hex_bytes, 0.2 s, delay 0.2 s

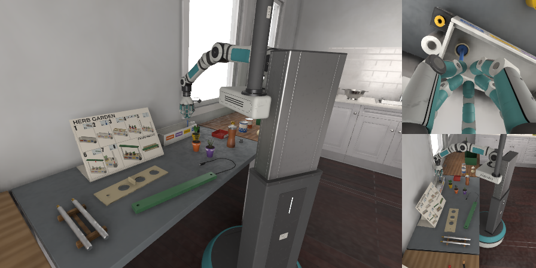R -91 403 1469, 3 100 -2, -92 2 -39, 19, tips 0 -19 146, 16 -5 146, 9 13 146, -10 13 146, -16 -5 146. Base. Camera 547, 1 35 94, 100 -4 0

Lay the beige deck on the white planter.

9C099179B7FA7EB79CAB68007AF7FD8537E97FA8368467FA7D18467FA7AC7E97FB800800800
